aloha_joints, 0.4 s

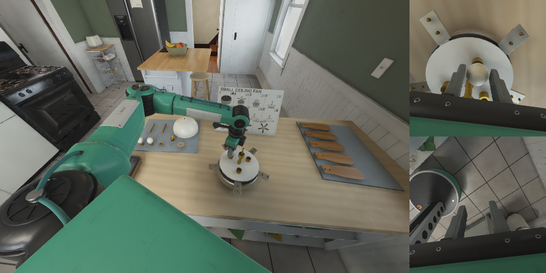R joints 92 122 -79 130 -83 100 10, 241 -564 301, 0 0 -100, -2 -100 0, 38. L joints 84 36 -95 105 83 -83 -23, 552 134 154, 0 0 -100, 100 -5 0, 41. Torso joints 745. Base. Head 30 45. Camera 124 39 678, 61 35 -71, 50 -87 0
[1.474, 0.636, -1.661, 1.837, 1.452, -1.447, -0.406, 0.37, 1.612, 2.128, -1.384, 2.277, -1.445, 1.747, 0.177, 0.34, 0.745, 0.000, 0.000, 0.000, 0.522, 0.786]

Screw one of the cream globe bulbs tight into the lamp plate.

[1.465, 0.635, -1.647, 1.838, 1.448, -1.462, 0.546, 0.37, 1.613, 2.128, -1.381, 2.277, -1.443, 1.750, 0.178, 0.34, 0.744, 0.000, 0.000, 0.000, 0.522, 0.786]
